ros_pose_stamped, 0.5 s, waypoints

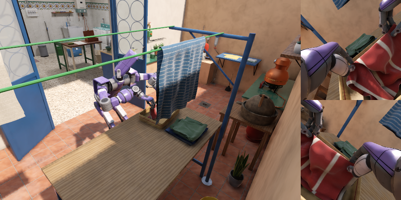R 577 4 135, 36 13 -92, 87 31 38, 0, tips 17 47 121, 21 62 126, 3 59 126, -12 53 122. L 557 174 134, 38 -4 -93, -92 10 -38, 0, tips 19 -49 120, 21 -62 126, 3 -57 125, -13 -52 122. Base. Camera 1448 -1046 995, -56 66 -50, 75 66 4
right_pose: {position: {x: 0.5765, y: 0.0045, z: 0.1354}, orientation: {x: 0.564, y: 0.803, z: 0.158, w: 0.112}}
right_gripper: {position: 0.0000}
right_thumb: {thumb_x: 0.0172, thumb_y: 0.0467, thumb_z: 0.1208}
right_index: {index_x: 0.0210, index_y: 0.0620, index_z: 0.1262}
right_middle: {middle_x: 0.0034, middle_y: 0.0589, middle_z: 0.1257}
right_ring: {ring_x: -0.0124, ring_y: 0.0534, ring_z: 0.1220}
left_pose: {position: {x: 0.5566, y: 0.1741, z: 0.1338}, orientation: {x: -0.655, y: 0.731, z: -0.145, w: 0.128}}
left_gripper: {position: 0.0000}
left_thumb: {thumb_x: 0.0194, thumb_y: -0.0487, thumb_z: 0.1201}
left_index: {index_x: 0.0214, index_y: -0.0616, index_z: 0.1263}
left_middle: {middle_x: 0.0026, middle_y: -0.0566, middle_z: 0.1251}
left_ring: {ring_x: -0.0125, ring_y: -0.0520, ring_z: 0.1218}
base: {forward: 0.0000, left: 0.0000, turn_left: 0.000}

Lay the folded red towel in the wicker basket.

right_pose: {position: {x: 0.6433, y: 0.0124, z: 0.0754}, orientation: {x: 0.572, y: 0.808, z: 0.117, w: 0.083}}
right_thumb: {thumb_x: 0.0201, thumb_y: 0.0752, thumb_z: 0.1037}
right_index: {index_x: 0.0197, index_y: 0.0349, index_z: 0.1140}
right_middle: {middle_x: 0.0044, middle_y: 0.0465, middle_z: 0.1194}
right_ring: {ring_x: -0.0122, ring_y: 0.0519, ring_z: 0.1213}
left_pose: {position: {x: 0.6236, y: 0.1816, z: 0.0737}, orientation: {x: -0.660, y: 0.738, z: -0.106, w: 0.096}}
left_thumb: {thumb_x: 0.0209, thumb_y: -0.0744, thumb_z: 0.1045}
left_index: {index_x: 0.0193, index_y: -0.0344, index_z: 0.1141}
left_middle: {middle_x: 0.0043, middle_y: -0.0452, middle_z: 0.1193}
left_ring: {ring_x: -0.0125, ring_y: -0.0524, ring_z: 0.1218}
base: {forward: 0.0001, left: -0.0002, turn_left: 0.000}
